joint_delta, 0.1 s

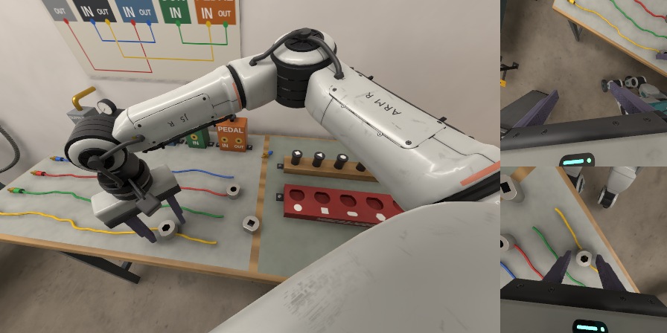R joints 102 2 -104 90 -78 77 -106, 401 56 29, 0 0 -100, -19 98 0, 62. L joints -1 124 15 89 124 -101 8, 365 474 282, 0 0 -100, 0 -100 0, 128. Torso joints 369. Base. Head -28 46. Camera 141 -38 439, 61 -32 -72, -47 -88 0

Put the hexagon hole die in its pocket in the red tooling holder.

R500496497499496499503462 B500500500
